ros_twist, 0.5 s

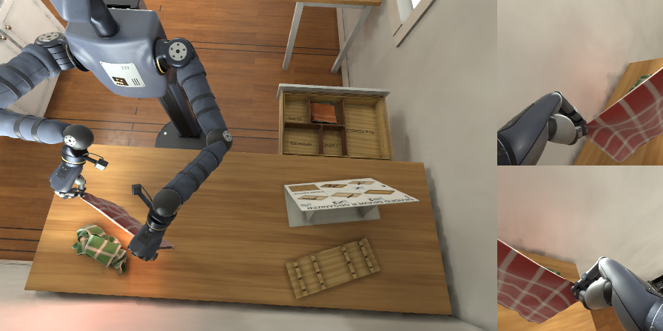R 567 -74 437, 23 -14 -96, 82 -50 27, 0, tips 13 43 123, 23 45 124, 3 53 127, -13 47 121, -28 49 109. L 720 180 437, 22 -14 -97, -81 53 -26, 0, tips 15 -37 125, 17 -51 126, 4 -47 125, -13 -47 122, -27 -49 110. Base. Camera 681 488 1202, -30 0 -95, -5 100 1

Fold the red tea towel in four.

right_twist: {linear: {x: 0.007, y: -0.004, z: 0.001}, angular: {x: -0.02, y: -0.02, z: -0.04}}
right_gripper: {position: 0.000}
right_thumb: {thumb_x: 0.000, thumb_y: 0.000, thumb_z: 0.000}
right_index: {index_x: 0.000, index_y: 0.000, index_z: 0.000}
right_middle: {middle_x: 0.000, middle_y: 0.000, middle_z: 0.000}
right_ring: {ring_x: 0.000, ring_y: 0.000, ring_z: 0.000}
right_little: {little_x: 0.000, little_y: 0.000, little_z: 0.000}
left_twist: {linear: {x: 0.014, y: -0.010, z: -0.001}, angular: {x: -0.02, y: -0.02, z: -0.02}}
left_gripper: {position: 0.000}
left_thumb: {thumb_x: 0.000, thumb_y: 0.000, thumb_z: 0.000}
left_index: {index_x: 0.000, index_y: 0.000, index_z: 0.000}
left_middle: {middle_x: 0.000, middle_y: 0.000, middle_z: 0.000}
left_ring: {ring_x: 0.000, ring_y: 0.000, ring_z: 0.000}
left_little: {little_x: 0.000, little_y: 0.000, little_z: 0.000}
cmd_vel: {linear: {x: 0.000, y: 0.000}, angular: {z: 0.000}}
